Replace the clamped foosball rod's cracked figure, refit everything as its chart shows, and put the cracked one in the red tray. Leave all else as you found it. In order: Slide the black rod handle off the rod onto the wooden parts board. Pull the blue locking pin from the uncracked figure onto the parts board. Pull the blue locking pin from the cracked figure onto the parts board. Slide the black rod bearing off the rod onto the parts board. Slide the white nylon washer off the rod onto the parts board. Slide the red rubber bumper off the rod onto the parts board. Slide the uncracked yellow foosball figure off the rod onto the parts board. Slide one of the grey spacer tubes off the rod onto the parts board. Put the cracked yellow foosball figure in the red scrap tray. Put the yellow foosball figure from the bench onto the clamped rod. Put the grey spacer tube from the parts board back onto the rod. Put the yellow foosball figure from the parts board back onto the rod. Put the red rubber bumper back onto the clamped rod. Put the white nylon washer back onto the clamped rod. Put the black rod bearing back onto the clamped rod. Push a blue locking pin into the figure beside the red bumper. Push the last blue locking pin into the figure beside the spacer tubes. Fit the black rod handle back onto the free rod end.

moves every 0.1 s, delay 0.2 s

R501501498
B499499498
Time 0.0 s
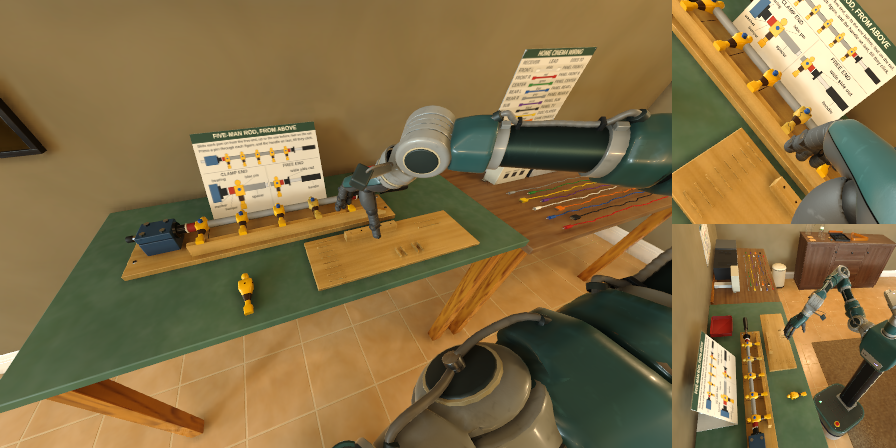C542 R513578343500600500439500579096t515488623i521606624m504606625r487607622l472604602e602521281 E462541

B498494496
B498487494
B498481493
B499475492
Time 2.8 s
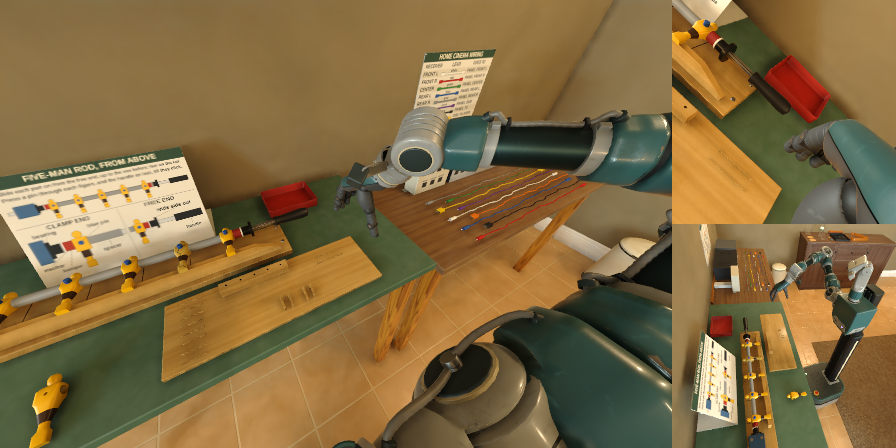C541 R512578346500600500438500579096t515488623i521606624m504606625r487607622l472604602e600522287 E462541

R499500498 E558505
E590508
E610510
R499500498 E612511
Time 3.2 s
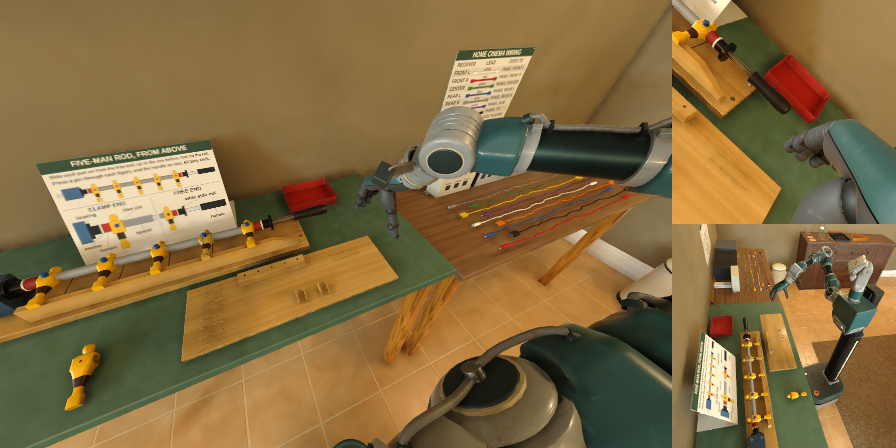C542 R528578343500600500450500587096t515488623i521606624m504606625r487607622l472604602e607521272 E470541

E596509
E563506
hold
hold
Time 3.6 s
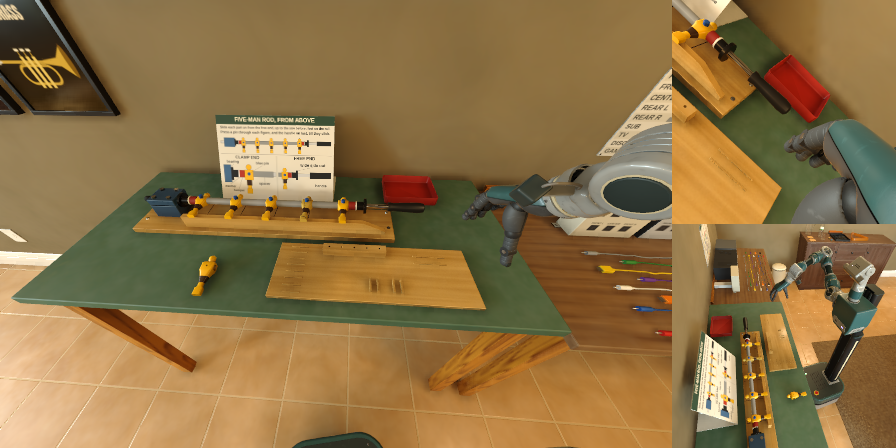C544 R576577320500600500493500600096t515488623i521606624m504606625r487607622l472604602e616521221 E496544

hold
hold
hold
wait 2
Re508516506
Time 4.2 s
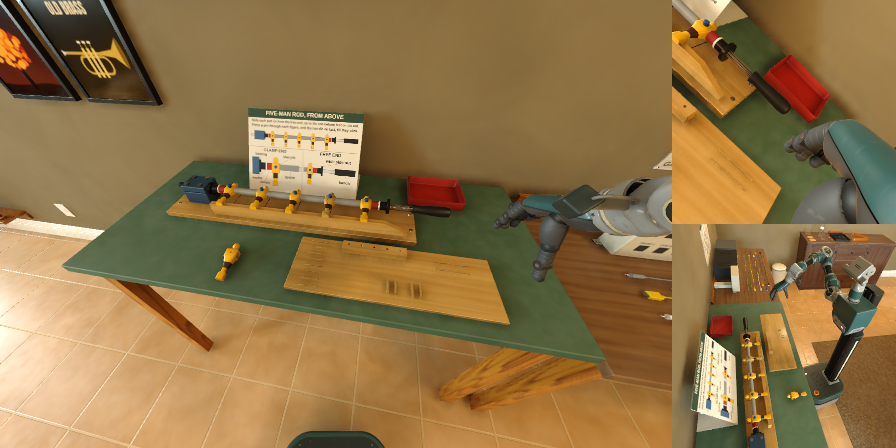C545 R582577314500600500501500600096t515488623i521606624m504606625r487607622l472604602e615520213 E500544

Re513529508
Re515537510
Re513536510
Re510531510
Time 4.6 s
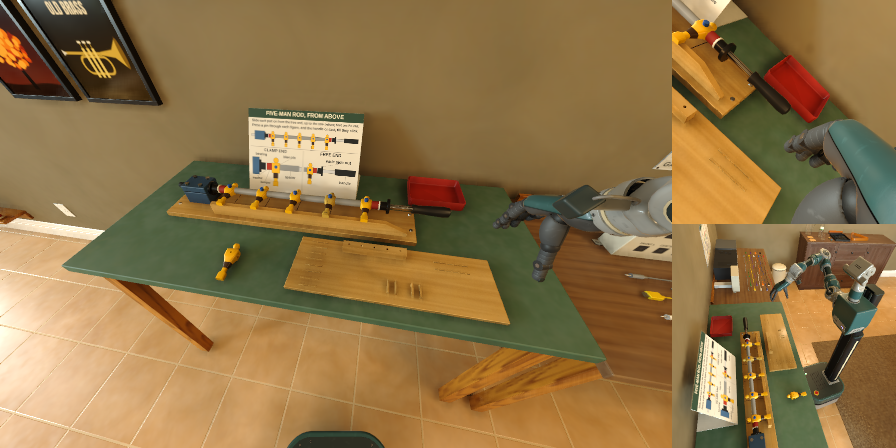C544 R582577314500600500501500600096t515488623i521606624m504606625r487607622l472604602e617526214 E500544

Re508528510
Re506524510
Re504519509
Re503517508
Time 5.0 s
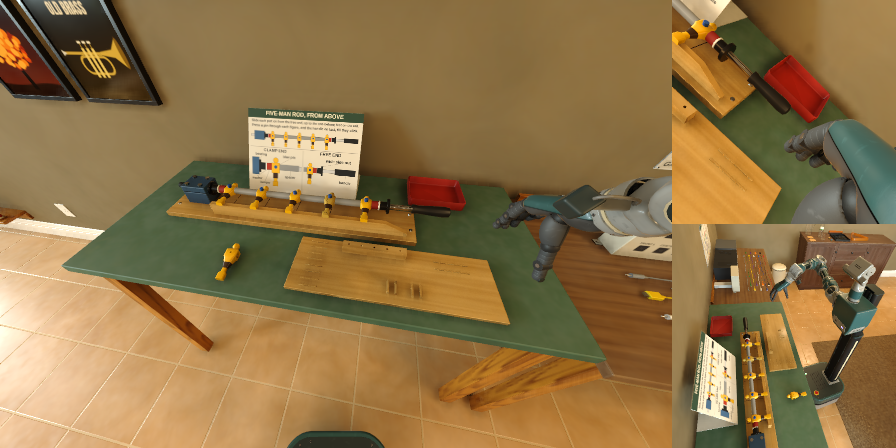C545 R582577314500600500501500600096t515488623i521606624m504606625r487607622l472604602e622539217 E500544

Re503516506
Re502513506
R498499499e502512506
Re501510506
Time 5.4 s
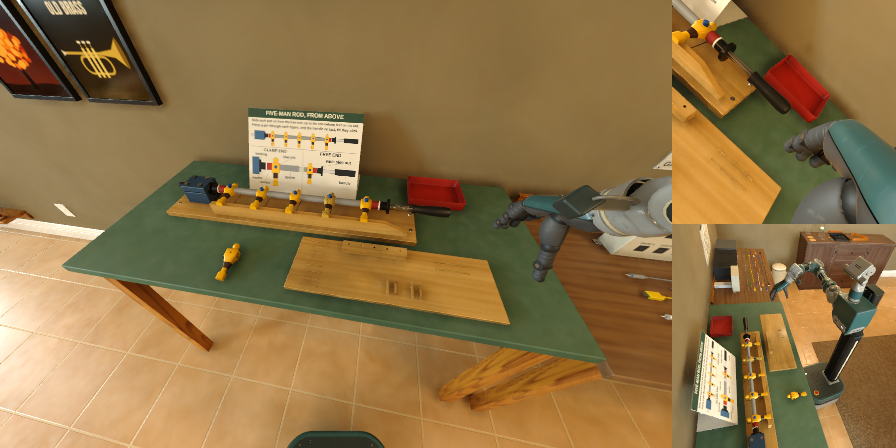C545 R582577314500600500501500600096t515488623i521606624m504606625r487607622l472604602e623547220 E500544

hold
hold
hold
R497503510t500502501i500498501m500498500r500498500l500499501
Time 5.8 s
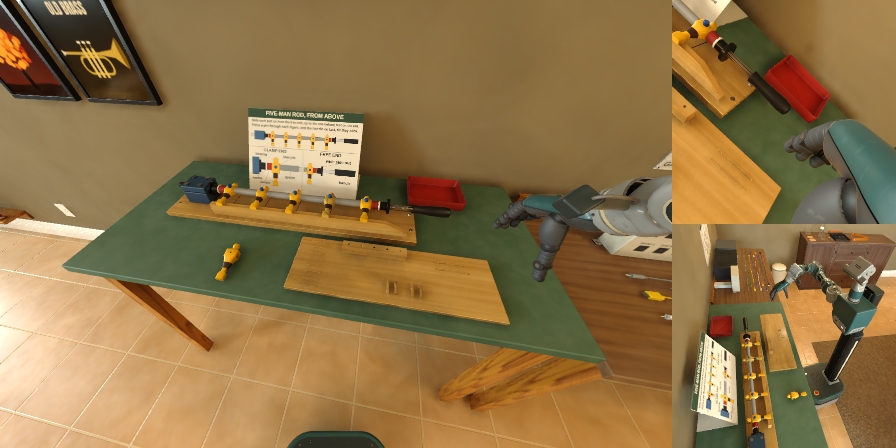C545 R582577314500600500501500600096t515488623i521606624m504606625r487607622l472604602e624551222 E500544

R496507523500501500500t500507501i500493501m500492500r500492500l500495503
R496512536500503500500t500511501i500489501m500488500r500488500l500492504
R495514545500504499500t500512500i500487500m500488500r500488500l501492504
R494515548500504499500t500512500i500489500m500488500r500488500l501492504
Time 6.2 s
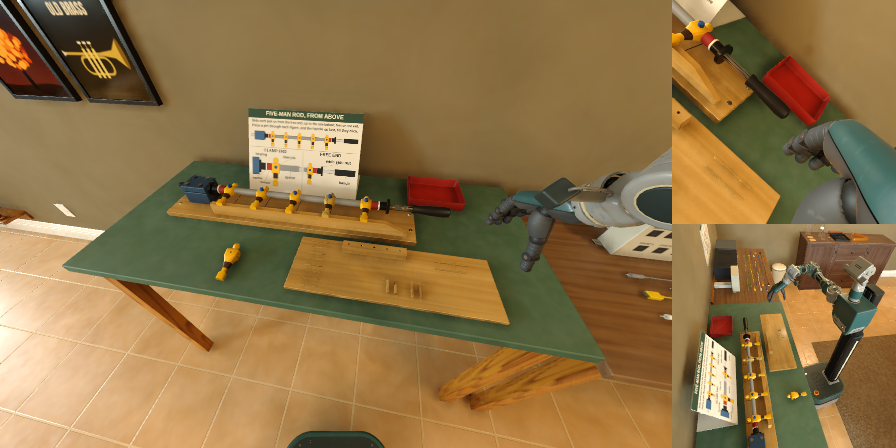C544 R582579322500600499502501600093t515493624i521600626m504601625r488601622l472601604e624552227 E500544

R494516549501504500500t500512500i500489500m500488500r500488500l500492503
R495516549501504500500t500512500i500489500m500488500r500488500l500491502
R495516550500504500500t500506500i500497500m500499500r500495500l500493501
R495515550501504499500t501518498i500492499m500497499r500496500l500493500e482512545
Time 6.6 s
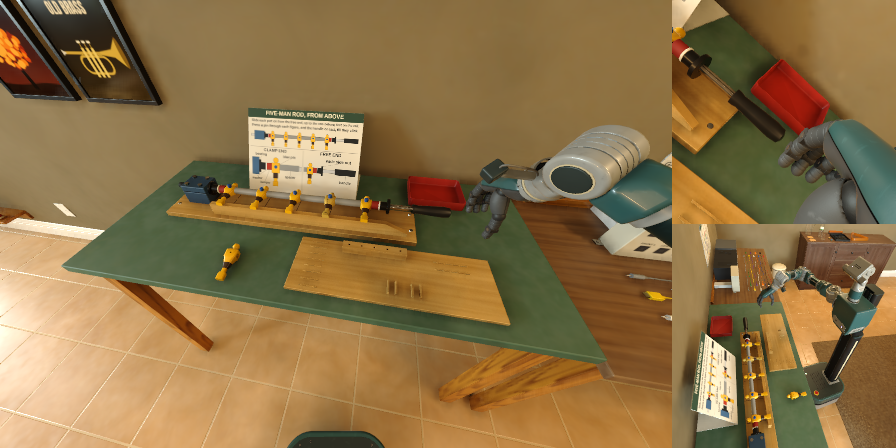C545 R580586343500600499508501600062t515508624i521585626m504585625r488585622l472590609e622558248 E500544

R495516550501504499500t500502500i500498500m500497500l500497500e481509541
R495516549501504500500t500508499i500493499m500495499l500497500e478511540
R495518547501504500500t499494501i500501501m500498501l500499500e476512538
R496524537i500501500m500499500
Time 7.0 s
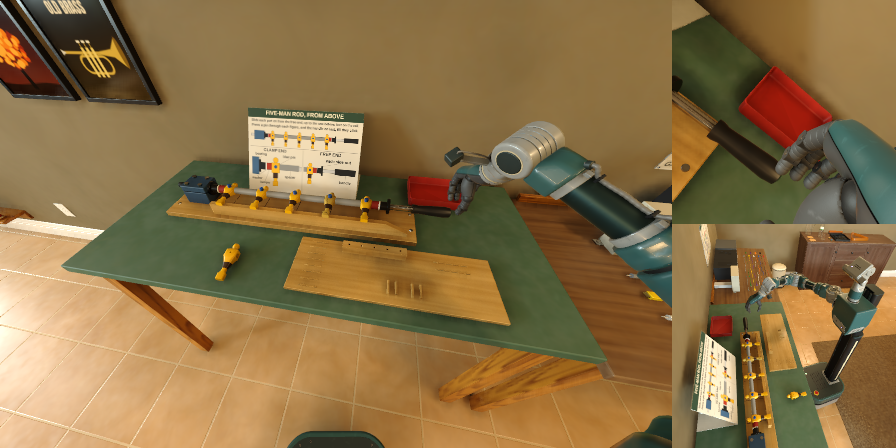C545 R579593365500600498514502599045t515519624i521578625m504580625r488580622l472582609e614563267 E500544

R497528525501502499500
R499526512t500498500
R499519504
R500510500
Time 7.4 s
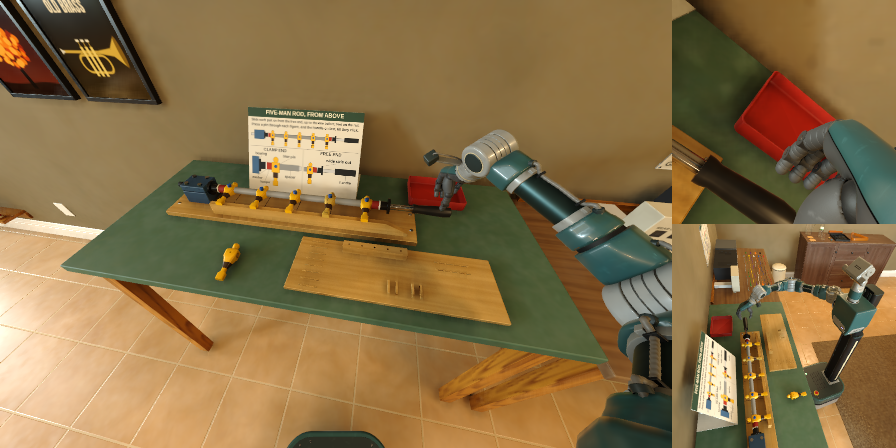C545 R577603380500600498517502598048t515515625i521578625m504579625r488580622l472581609e606567279 E500544

hold
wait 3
R498500498
R497499497
hold
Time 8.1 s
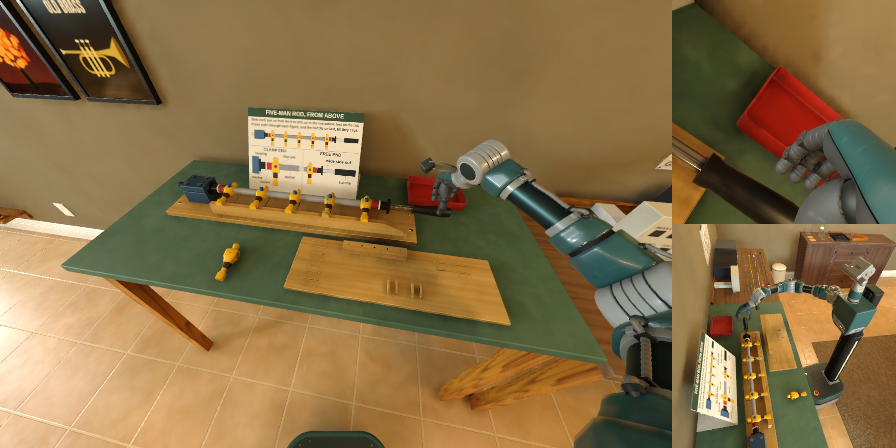C545 R578607380501600499518501598049t515515624i521578625m504579625r488580622l472581609e606569280 E500544

hold
hold
R498507498501501500500t500503500i500497500m500498500r500497500l500498500
R498513498t500505500i500495500m500495500r500495500l500495500
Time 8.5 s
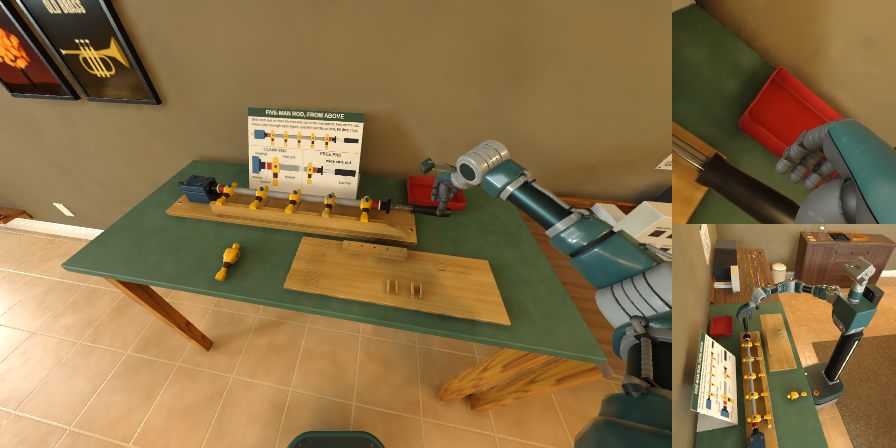C545 R577607380501600499518501598049t515515624i521578625m504579625r488580622l472581609e606569280 E500544

R499514498r500495500
R499510498t500504500i500495500m500496500r500495500l500495500
R498506498t500504500i500496500m500496500r500495500l500495500
Rt500504500i500496500m500496500r500495500l500495500
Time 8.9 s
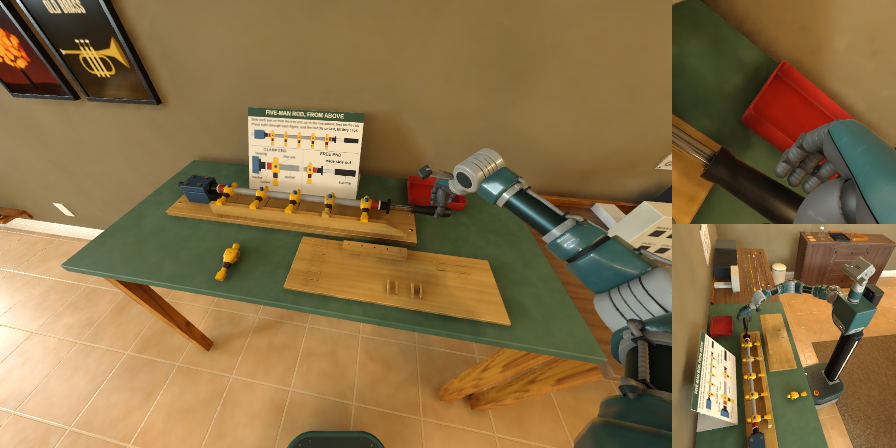C545 R577612380501600500518500598040t515519624i521574625m504574625r488575622l472577609e606571279 E500544

Rt500504500i500496500m500496500r500495500l500495500
Rt500504500i500496500m500496500r500499500l500495500
Rt500504500i500496500m500501500l500495500
Rt500505500i500501500m500501500l500495500
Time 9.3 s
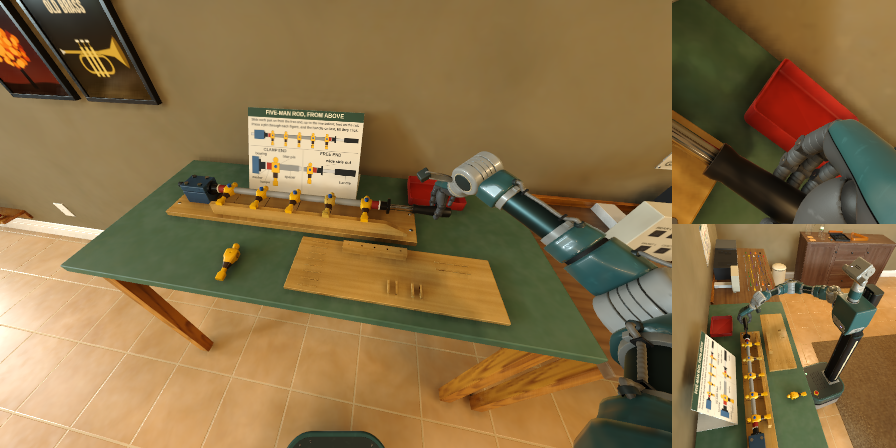C545 R577613380501600500518500598031t515524624i521569625m504570625r487570622l472570609e606571279 E500544

Rt501513497i500494499m500496499r500497499l500498500
Rt503527491i499485496m500491498r500495499
Rt504537483i499478492m500488496r500493498
R500499499t504535484i499479493
R504499498t504536484i500478493m501488496r501493498l500498500
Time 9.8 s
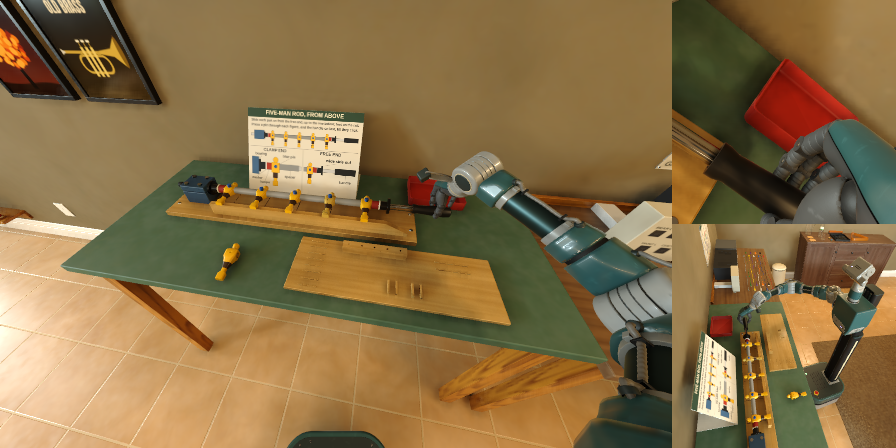C545 R577613380501600500518500598026t515527624i521568625m504570625r487570622l472566609e606571279 E500544

R508499497
R512499497r501494499
R515499496
R517499496
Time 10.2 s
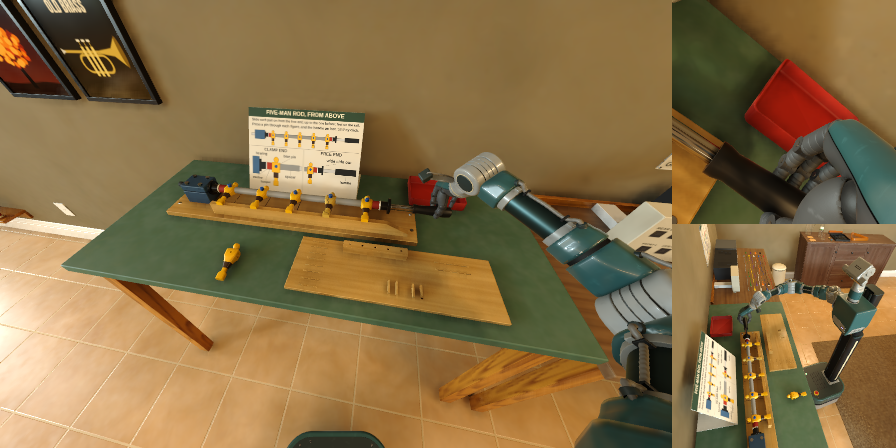C545 R578613380500600500517500598025t517528624i522567625m505568625r488569621l472564609e607571278 E500544

R510499497
R503499498
hold
hold
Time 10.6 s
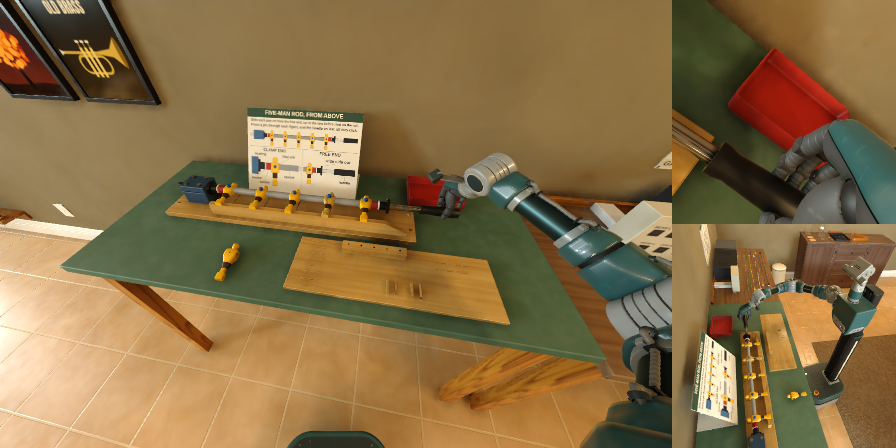C545 R584613379500600500518500598025t516528624i522567626m505568625r488569622l472564609e608571276 E500544

hold
hold
hold
R504499498t501531488i498482494m500491497r500495499
R510499497t500526491i498485495m499492498r500496499
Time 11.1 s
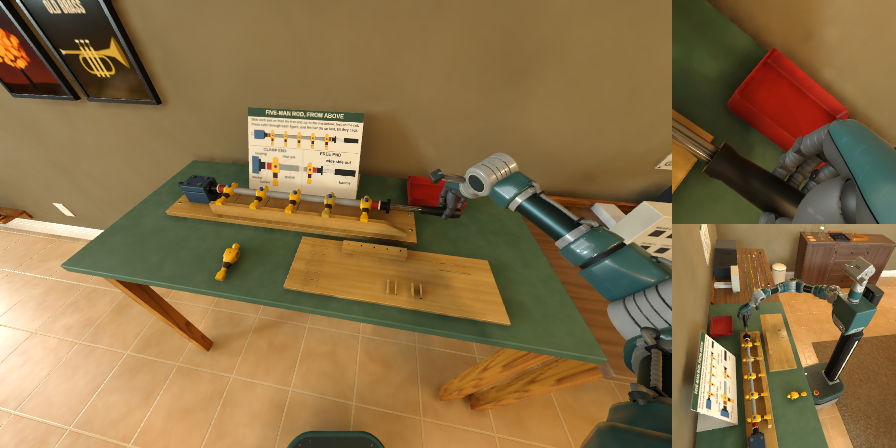C545 R584613379501600500518500598025t516528624i522567626m505568625r488569622l472564609e608571276 E500544

R516499496t500523492i498487496m499493498
R519499494t500520494i499488497
R519499487t500518494i500489497m500494498r501497499
R514498479t500517495i500489497
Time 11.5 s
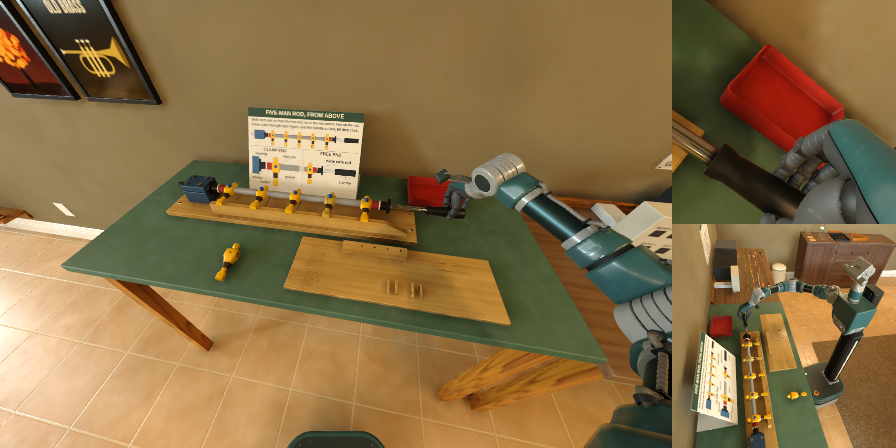C545 R588613378501600500518500598025t515527624i521567625m504568625r487569622l472564609e609571274 E500544

R502495468m501495498e513493478
R489495458t500520494i499488496m501494498
R482495453t500523493i499487496m501493498
R481496451t500525492i499486496m500493498
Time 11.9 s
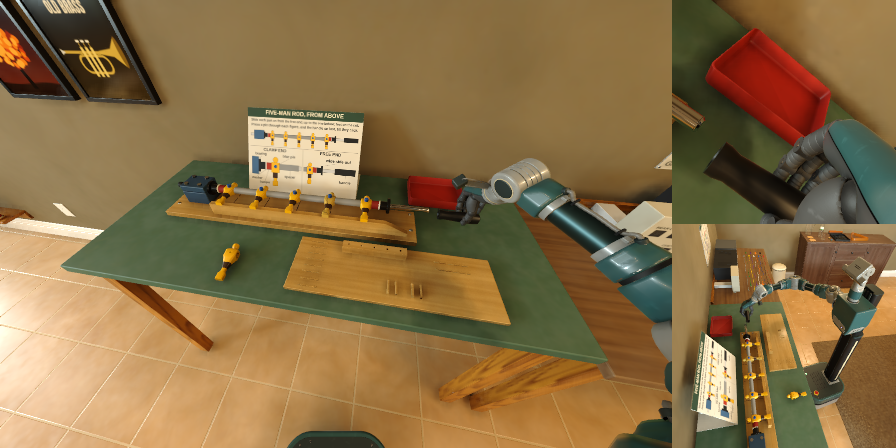C545 R594612369501600500518500598026t515527624i521567625m504568625r488569621l472564609e615568265 E500544

R481498451499499499500t501526492i500486496
R481501453
R485511461499500499500t501525492
R489521472
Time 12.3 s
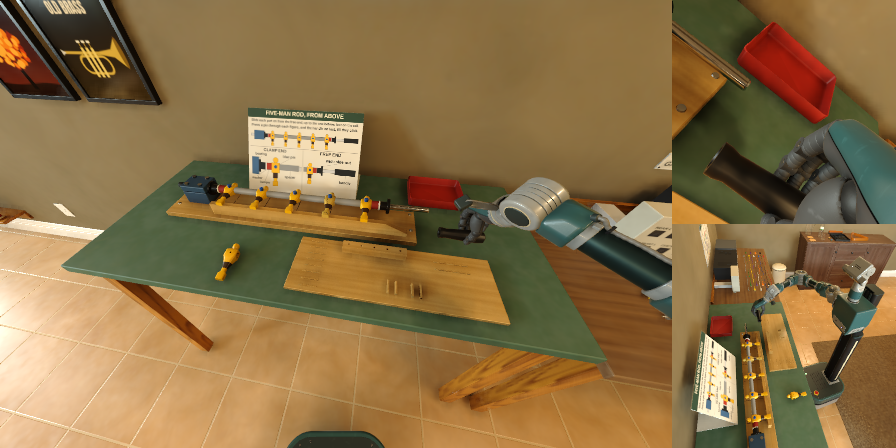C545 R587610349502600501518499598025t515527624i521567625m504568625r488569621l472564609e621564251 E500544

R493526486t500523493i499487496
R497525495
R498519498499500500500
R498512498t500522493
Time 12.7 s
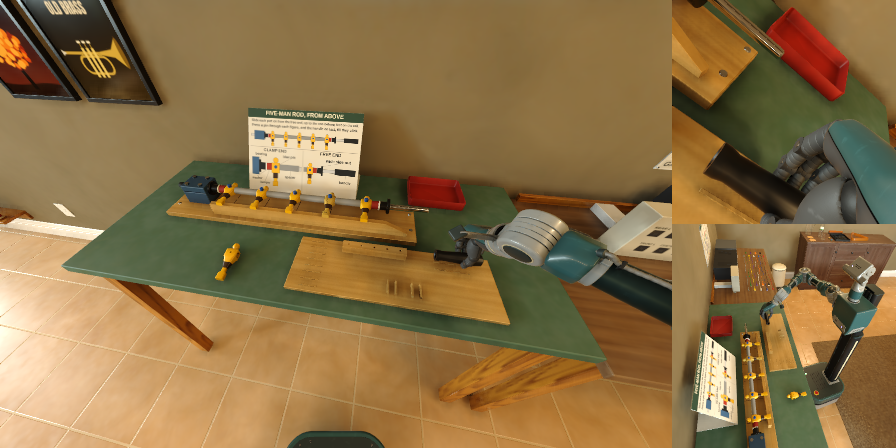C545 R582618338503600500518499598025t515527624i521567625m504568625r488569621l472564609e623562244 E500544

Rr500497500
R499501499
hold
hold
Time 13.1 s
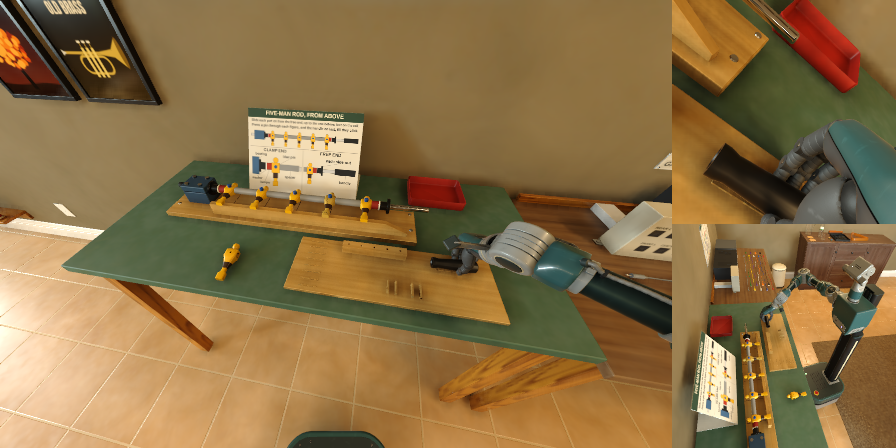C545 R582624337503600499518500598026t515527624i521567625m504568625r488569622l472564609e622563244 E500544

Rt500516495i500491497m500495498
Rt500506499i500497500m500498500r500499500
Rt500499500i500501500m500501500r500501500l500501500
Rt500499500i500501500m500501500r500502500l500502500
Rt500498500i500502500m500502500r500502500l500503500
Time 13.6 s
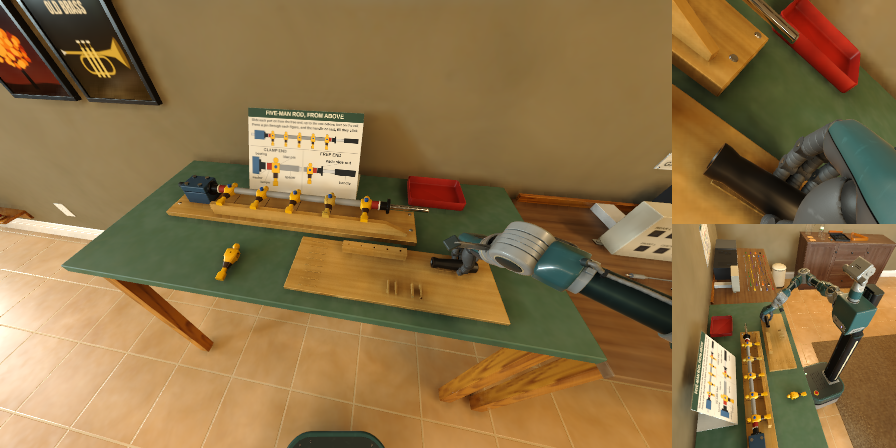C545 R582624337503600499518500598027t515526624i521568626m504569626r488570622l472564609e622563244 E500544

Rt500498500i500502500m500502500r500503500l500503500
Rt500494500i500505500m500505500r500505500l500507500
Rt500494500i500506500m500505500l500511500
Ri500504500m500503500
hold
